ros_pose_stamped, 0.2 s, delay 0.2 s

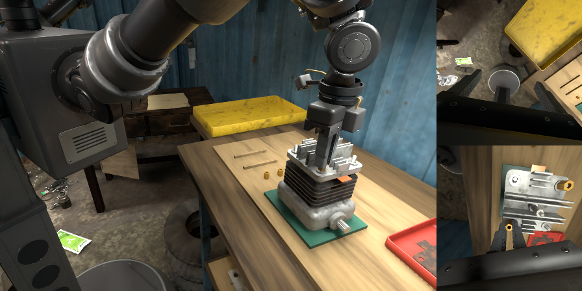R 286 -597 1034, 0 0 -100, 98 -20 0, 13. L 550 48 1103, 0 0 -100, 0 -100 0, 110. Camera -173 -690 1297, 70 53 -48, 61 -79 0
right_pose: {position: {x: 0.2863, y: -0.5974, z: 1.0343}, orientation: {x: 0.776, y: 0.630, z: 0.000, w: 0.001}}
right_gripper: {position: 0.0130}
left_pose: {position: {x: 0.5504, y: 0.0477, z: 1.1026}, orientation: {x: -1.000, y: 0.000, z: 0.000, w: 0.000}}
left_gripper: {position: 0.1100}

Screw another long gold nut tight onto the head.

right_pose: {position: {x: 0.2864, y: -0.5976, z: 1.0341}, orientation: {x: 0.972, y: 0.234, z: 0.000, w: 0.001}}
right_gripper: {position: 0.0000}
left_pose: {position: {x: 0.5508, y: 0.0477, z: 1.1024}, orientation: {x: -1.000, y: -0.001, z: 0.000, w: 0.000}}
